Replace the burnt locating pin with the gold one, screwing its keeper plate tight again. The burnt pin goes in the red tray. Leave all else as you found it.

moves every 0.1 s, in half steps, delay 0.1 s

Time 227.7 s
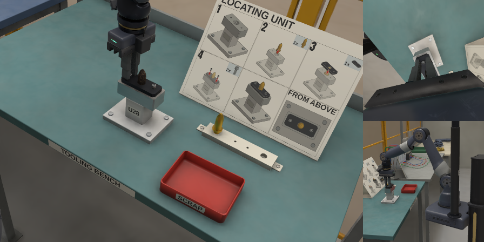C542 R485649453500600500585500553014e435550400

R498498499501618498500
R499498497500620500500
R501498498500618500500
R501500498500612500485
R498498499500570500500
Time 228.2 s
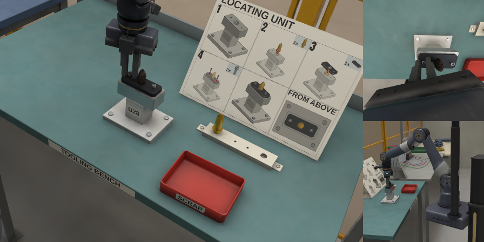C542 R485649454500600500588500452010e435550400

hold
R498498499500504500500
hold
hold
R498498499500448500500
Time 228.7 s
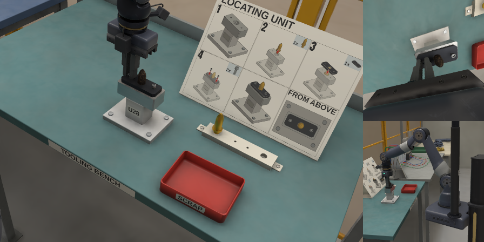C542 R485649454500600500585500448008e435550400

R498498499500398500500
R498498499502382501500
R499498497502382501500
R499498497502380501500
R499498497500380500500
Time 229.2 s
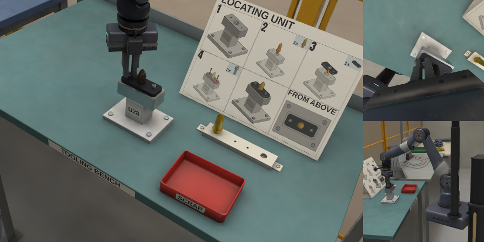C542 R485649454500600500588500548008e435550400

R499498497500382500500
R501498498500382500500
R501498498502380501500
R500498500502382501500
R500498500501382498500
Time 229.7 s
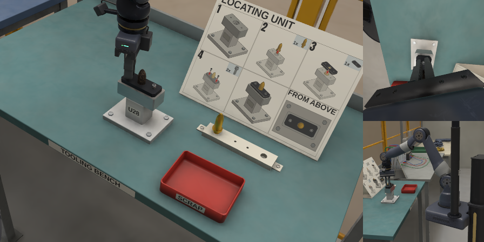C542 R485648453500600500483500599008e435550400

R500498500501380498500
R502498501500382500500
R502498501502382501500
R502498501503380499500
R499498502503382499500
